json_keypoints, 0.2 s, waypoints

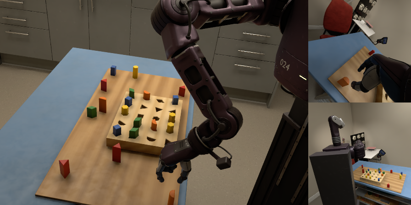R 417 30 96, 1 0 -100, 93 -36 1, 18, tips 13 18 104, 13 61 106, 5 36 62, -8 34 55, -18 33 50. Base. Camera 676 475 675, -33 -75 -58, -93 35 8
{"arm": {"points": [416.1, 30.4, 215.7, 399.0, 37.0, 95.6, 434.9, 23.3, 95.8], "thumb": [12.5, 17.5, 104.2], "index": [12.7, 60.7, 105.5], "middle": [5.5, 36.5, 62.5], "ring": [-8.5, 34.1, 55.3], "little": [-17.7, 33.1, 49.6]}, "base": [0.0, 0.0, 0.000]}

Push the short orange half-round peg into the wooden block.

{"arm": {"points": [414.2, 41.6, 197.8, 397.1, 49.6, 77.7, 432.5, 33.2, 77.9], "thumb": [12.6, 17.6, 104.2], "index": [12.6, 60.6, 105.5], "middle": [5.7, 36.7, 60.9], "ring": [-8.5, 34.2, 55.3], "little": [-17.9, 33.1, 49.2]}, "base": [0.0, 0.0, 0.001]}
